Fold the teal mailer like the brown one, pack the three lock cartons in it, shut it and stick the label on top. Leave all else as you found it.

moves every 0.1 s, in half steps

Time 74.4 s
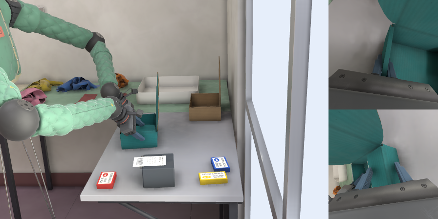C519 R469668671549571552503558418063e392598532 L466680723562579503505500400009e397598836

hold
R495504504485502494493
R493508504470504489487
R493510504464506486500e532512538
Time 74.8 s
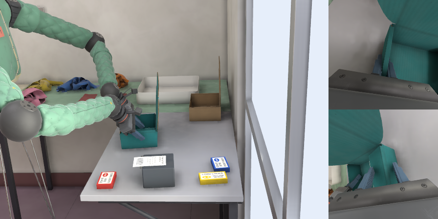C519 R469669671551573545504551414052e393600534 L465680723562578503505500400009e397598836

R495508507464506486490e535512541 L497516500
R495510504464504486490e533514543
R495512504466502487494e532514544 Le501512492
R496516501467502486495e530512542
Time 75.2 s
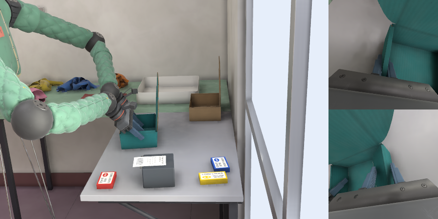C519 R469671670562576520504522403038e400602541 L465680723562579503504500400009e398598836

R496520501467502486495
R497520500473502486500
R499516496481502487490
R499508493491500492490
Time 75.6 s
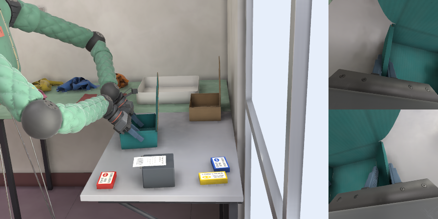C519 R469674669570571503504501400029e403605548 L465680723562579503504500400009e398597836

R498504491499498498490
R499500490500500500490
R499498490500500500490
R498498491500500500490
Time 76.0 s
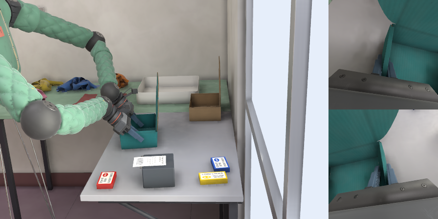C519 R469675668571570503505500400019e403604547 L465680723562579503504500400009e398598836

R499498493500500500491
R499498496498500501491
hold
hold
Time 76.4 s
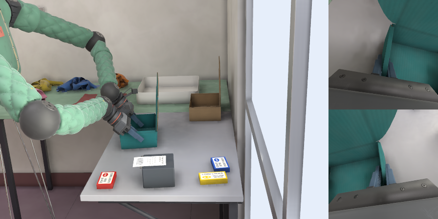C519 R469675667571571504505500400014e402604547 L465680723562579503504500400009e398597836

hold
R499498498500500500494
hold
R499498498499500498504
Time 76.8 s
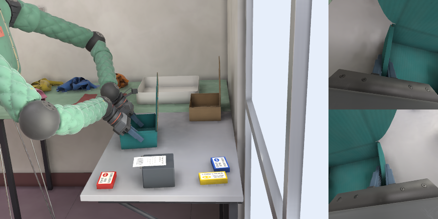C519 R469675667571571504505501400012e402604546 L465680723562579503504500400009e398597836

hold
hold
hold
hold
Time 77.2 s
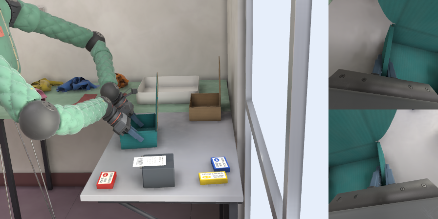C519 R469675667571570503505500400011e402604546 L465680723562579503504500400009e398597836

R500498500500500500504
hold
hold
hold
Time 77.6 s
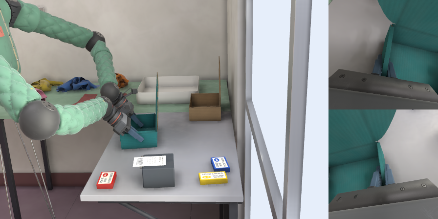C519 R469675667571571503505500400010e402604546 L465680723562579503504500400009e398597836

hold
hold
hold
hold
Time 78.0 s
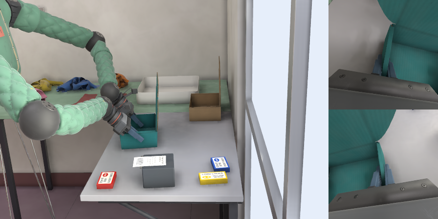C519 R469675667571571503505500400010e402604546 L465680723562579503505500400009e398598836

hold
hold
hold
hold
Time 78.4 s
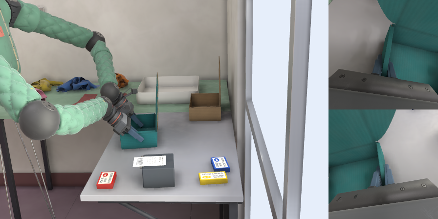C519 R469675667571571503505500400010e402604546 L465680723562579503505500400009e398598836

hold
hold
R498498501500500500490
hold
